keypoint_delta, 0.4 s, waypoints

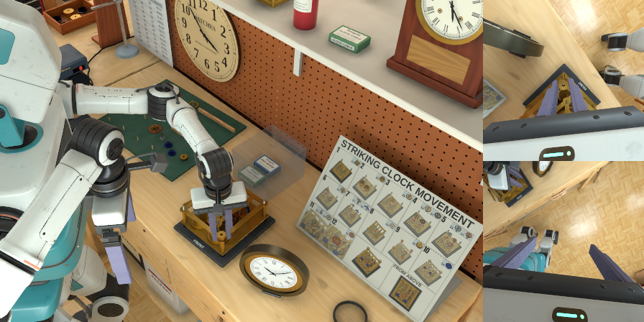R -222 787 582, 0 100 0, 10 0 -100, 128. L -67 1093 841, 0 100 0, -98 0 -19, 25. Base. Camera 1199, -1 70 71, 100 1 0

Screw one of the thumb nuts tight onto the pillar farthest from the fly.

R500500501 L500500500507499500493499500 B500500500
